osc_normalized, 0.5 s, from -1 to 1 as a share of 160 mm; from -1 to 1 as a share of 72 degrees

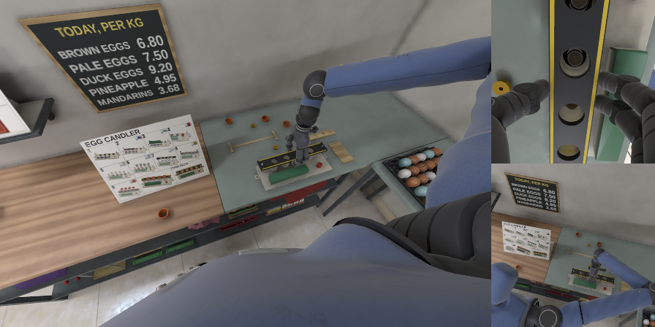R 575 -375 78, -1 0 -100, -100 -9 1, 51, tips 0 -37 176, 15 36 178, -15 36 178. Base. Head -14 56. Camera 124 -25 788, 54 -13 -83, -25 -97 0

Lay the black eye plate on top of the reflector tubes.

[0.003, 0.005, 0.028, 0.000, 0.000, 0.000, 0.14, 0.000, -0.141, 0.019, 0.000, 0.118, 0.013, 0.000, 0.128, 0.013, 0.000, 0.000, 0.000, 0.000, 0.000]
